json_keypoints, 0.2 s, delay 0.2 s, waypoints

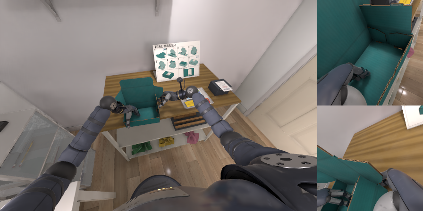R 569 -122 912, -24 89 -38, 93 11 -34, 96, tips 16 -8 123, 22 106 124, 4 106 125, -12 107 122, -28 104 102. L 509 46 852, -29 -5 -96, -79 58 21, 96, tips 15 9 122, 21 -104 125, 4 -106 125, -12 -107 121, -28 -105 102. Base. Head -14 50. Camera 121 -19 1424, 63 -16 -76, -24 -97 0
{"right": {"points": [597.8, -228.7, 958.0, 514.7, -127.9, 931.7, 623.1, -115.5, 892.3], "thumb": [15.7, -8.1, 123.5], "index": [21.6, 105.9, 124.2], "middle": [4.0, 106.4, 125.3], "ring": [-12.1, 106.9, 122.0], "little": [-28.1, 104.4, 102.2]}, "left": {"points": [543.4, 52.1, 966.6, 463.1, 79.5, 863.8, 554.7, 12.4, 839.9], "thumb": [15.0, 8.5, 122.3], "index": [21.2, -103.9, 124.9], "middle": [4.1, -106.4, 124.9], "ring": [-12.3, -107.1, 121.4], "little": [-27.9, -104.9, 101.9]}, "base": [0.0, 0.0, 0.000], "head": [-0.244, 0.872]}

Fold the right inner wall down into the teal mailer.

{"right": {"points": [585.1, -221.6, 959.8, 515.0, -112.6, 928.9, 624.0, -115.0, 889.8], "thumb": [15.9, -7.3, 123.7], "index": [22.3, 105.9, 124.0], "middle": [4.2, 103.8, 126.2], "ring": [-11.9, 101.8, 123.2], "little": [-28.2, 104.3, 102.2]}, "left": {"points": [547.3, 52.2, 950.0, 462.1, 82.0, 852.0, 552.0, 15.1, 822.1], "thumb": [12.6, 7.5, 122.2], "index": [21.2, -105.7, 124.9], "middle": [1.1, -120.0, 122.7], "little": [-27.8, -105.0, 102.1]}, "base": [0.1, 0.0, 0.000]}
